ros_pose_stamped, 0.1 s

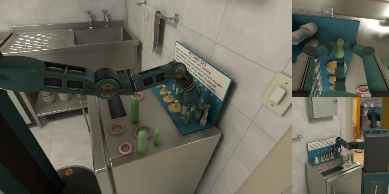R 657 319 65, 4 0 -100, -99 -16 -4, 14, tips 0 -16 152, 13 7 152, -13 8 152. Base. Camera 600 -256 588, -19 77 -61, 97 25 2
pose: {position: {x: 0.6574, y: 0.3189, z: 0.0653}, orientation: {x: -0.760, y: 0.649, z: -0.016, w: 0.013}}
gripper: {position: 0.0140}
thumb: {thumb_x: 0.0000, thumb_y: -0.0161, thumb_z: 0.1518}
index: {index_x: 0.0126, index_y: 0.0073, index_z: 0.1524}
middle: {middle_x: -0.0132, middle_y: 0.0076, middle_z: 0.1519}
base: {forward: 0.0000, left: 0.0000, turn_left: 0.000}

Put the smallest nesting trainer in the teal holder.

pose: {position: {x: 0.6573, y: 0.3189, z: 0.0623}, orientation: {x: -0.760, y: 0.649, z: -0.016, w: 0.014}}
gripper: {position: 0.0002}
thumb: {thumb_x: 0.0000, thumb_y: -0.0087, thumb_z: 0.1489}
index: {index_x: 0.0017, index_y: 0.0009, index_z: 0.1464}
middle: {middle_x: -0.0031, middle_y: 0.0021, middle_z: 0.1463}
base: {forward: -0.0001, left: 0.0000, turn_left: -0.001}
